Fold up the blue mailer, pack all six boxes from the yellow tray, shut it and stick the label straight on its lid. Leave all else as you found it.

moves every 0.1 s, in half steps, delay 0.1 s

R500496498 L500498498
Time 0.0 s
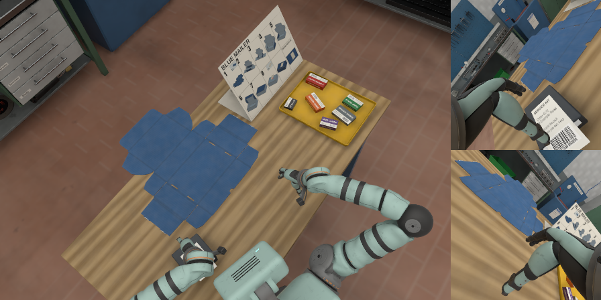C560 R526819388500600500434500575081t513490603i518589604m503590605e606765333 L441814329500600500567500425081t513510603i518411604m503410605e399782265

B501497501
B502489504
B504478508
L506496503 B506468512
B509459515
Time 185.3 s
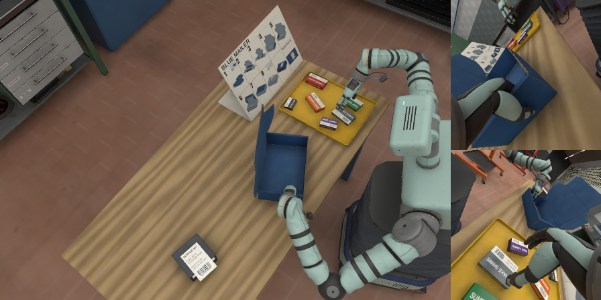C560 R593828481500600500424500435066t513500604i518579606m503579605e669820520 L526845385490599503484502401004t512467604i517452605m502451605e554830301

R503536496 L504498484500504500500
R503540494 L504498484500506500500
R503540494e502538486 L504496484500506500500
R503536496e502538486 L504496484500506500500
R502534498 L504496484500506502500
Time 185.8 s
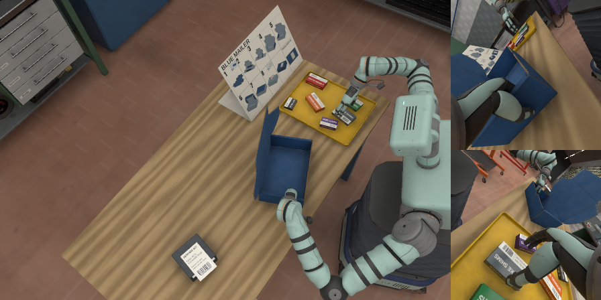C560 R593839480500600500424500435066t513500604i518579606m503579605e671829516 L526845381491599504480502402004t512467604i517452605m502451605e556830299

R502532498 L504496484500506500500
R502528498 L504496486500506500500
R502522498 L502498488500504500500
R502510498
hold
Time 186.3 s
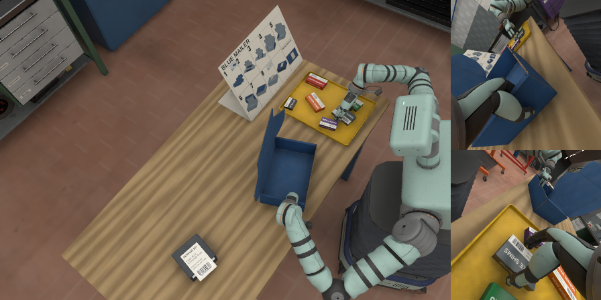C560 R593849480500600500424500435066t513500604i518579606m503579605e673836513 L527845377490599504475502403004t512467604i517452605m502451605e557829296

hold
hold
hold
R502498500
Lt501476489
hold
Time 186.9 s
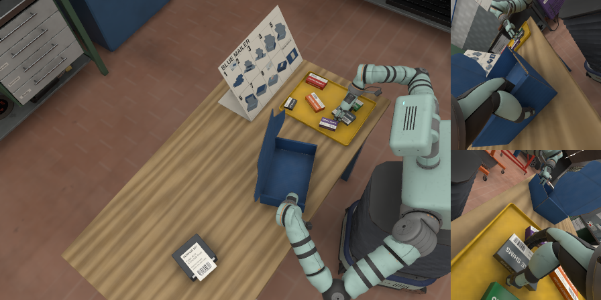C560 R593849480500600500424500435066t513500604i518579606m503579605e673836513 L527845377491599504474502403004t512467604i517452605m502451605e557829296

hold
Rt500506500i500496500m500495500 Lt501487495i500511496m501504498
Lt501500500i500499500m500501500
Rt500506500i500496500m500495500 Lt500501500m500499500
Rt500506500i500496500m500495500 Lt500501500i499499500m500498500
Rt500505500i500496500m500495500 Lt500502500i500499500
Rt500501500i500496500m500495500 Lt500502500i500498500m500497500
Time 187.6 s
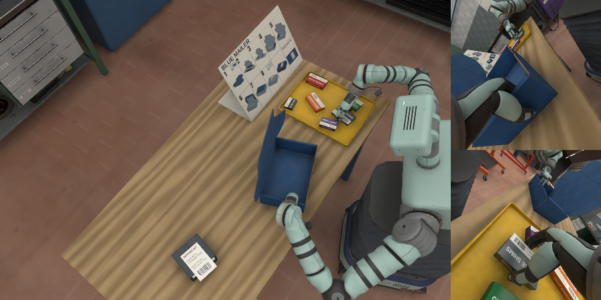C560 R593849480500600500424500435055t513506604i518574606m503573605e673836513 L527845377491599504474502403008t512470604i517450606m502449605e557829296

Ri500501500m500499500 Lt500510500i500491499m500492500
Rt500507500i500497500m500499500 Lt500514500i500487499m500487500
Rt500515499i499493500m500497499 Lt500518500i500484500m501483500
Rt501519498i499490499m500495499 Lt500518500i501483500m501482500
Rt501517498m500494499 Lt500514500i501487500m501488500
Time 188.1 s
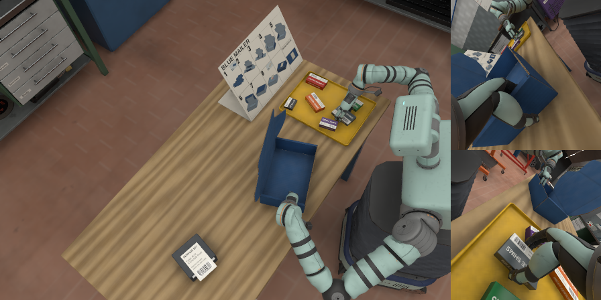C560 R593849480500600500424500435052t513508604i518572606m503572606e673836513 L527845377491599504474502403029t512480605i517439605m502438605e557829296

Rt501517498i500489499m500492499 Lm500495500
Lm500499500
Lt501501500
hold
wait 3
L502478498
